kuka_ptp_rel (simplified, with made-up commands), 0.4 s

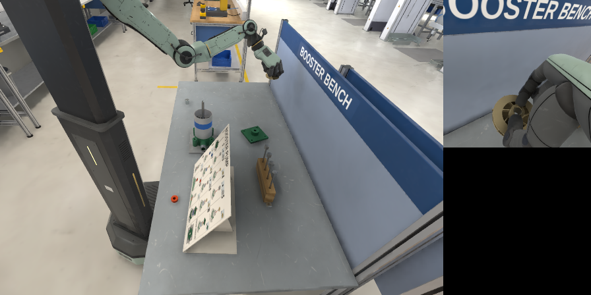R joints 41 38 72 -33 -82 79, 568 -560 307, 28 -17 -94, -45 -89 3, 7, tips 23 37 128, 24 72 131, 8 54 76, -14 51 67. Torso joints 841. Base. Camera -569 -734 808, 68 26 -68, 40 -92 4

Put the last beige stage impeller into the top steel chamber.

PTP_REL {A1 3.47, A2 -12.75, A3 21.66, A4 8.46, A5 -0.77, A6 -16.63}
GRIP(0.0)
SET_thumb({thumb_x 1.4, thumb_y 5.2, thumb_z -1.7})
SET_index({index_x 0.5, index_y -3.2, index_z -1.6})
